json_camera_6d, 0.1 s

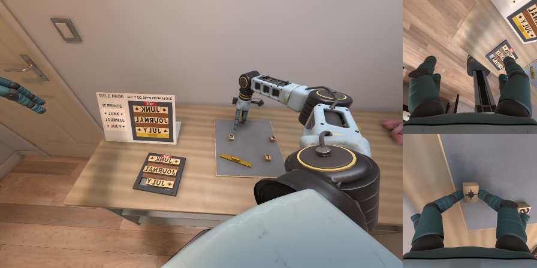R 205 -87 790, 0 64 77, -19 75 -63, 21, tips 19 -17 130, 19 21 132, -19 94 113, -19 -94 113. L -438 -40 319, 0 64 77, 81 -45 38, 112, tips 19 66 131, 19 -66 131, -19 -66 131, -19 66 131. Base. Head -36 50. Camera 601, 0 -64 -77
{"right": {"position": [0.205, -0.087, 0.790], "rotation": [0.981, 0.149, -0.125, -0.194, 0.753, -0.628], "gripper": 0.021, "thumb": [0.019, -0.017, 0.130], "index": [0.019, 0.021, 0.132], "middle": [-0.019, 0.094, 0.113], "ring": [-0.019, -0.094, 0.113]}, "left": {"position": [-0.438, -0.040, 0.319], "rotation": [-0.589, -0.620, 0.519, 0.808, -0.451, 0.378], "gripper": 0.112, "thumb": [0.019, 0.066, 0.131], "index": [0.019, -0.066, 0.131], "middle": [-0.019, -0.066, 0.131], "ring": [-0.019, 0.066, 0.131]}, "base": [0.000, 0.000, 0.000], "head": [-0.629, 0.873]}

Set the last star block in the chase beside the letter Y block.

{"right": {"position": [0.171, -0.082, 0.757], "rotation": [0.981, 0.149, -0.124, -0.194, 0.752, -0.630], "gripper": 0.007, "thumb": [0.019, -0.012, 0.128], "index": [0.019, 0.011, 0.130], "middle": [-0.019, 0.094, 0.113], "ring": [-0.019, -0.094, 0.113]}, "left": {"position": [-0.438, -0.040, 0.318], "rotation": [-0.589, -0.621, 0.518, 0.808, -0.452, 0.377], "gripper": 0.112, "thumb": [0.019, 0.066, 0.131], "index": [0.019, -0.066, 0.131], "middle": [-0.019, -0.066, 0.131], "ring": [-0.019, 0.066, 0.131]}, "base": [0.000, 0.000, 0.001], "head": [-0.629, 0.873]}
